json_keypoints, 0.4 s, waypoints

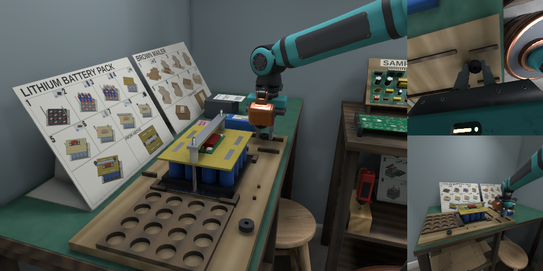R 528 -174 848, 0 0 -100, -99 -11 0, 28. Camera 289 711 1217, 42 -83 -38, -90 -45 -1
{"arm": {"points": [527.9, -174.2, 968.5, 551.5, -171.4, 848.5, 504.1, -176.8, 848.5]}}

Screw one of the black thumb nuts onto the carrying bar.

{"arm": {"points": [547.0, -140.3, 1062.6, 565.9, -135.3, 942.5, 527.8, -144.9, 942.6]}}
